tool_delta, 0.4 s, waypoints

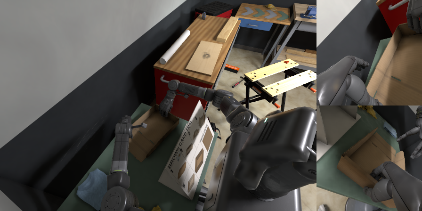R 44 861 647, 2 100 2, -59 3 -81, 4, tips 16 39 123, 20 59 125, 4 58 125, -13 57 121, -27 57 108. L -193 800 500, -2 99 12, 22 12 -97, 96, tips 15 12 123, 21 -104 125, 4 -106 125, -12 -107 122, -28 -105 102. Base. Camera 1689, -2 76 65, 100 2 0

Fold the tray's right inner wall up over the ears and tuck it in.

R506486503500500501496t501517494i500488495m501494498r501499500l500501500 L500500501t500500500i500499500m500500500r500500500l501500500 B500500500
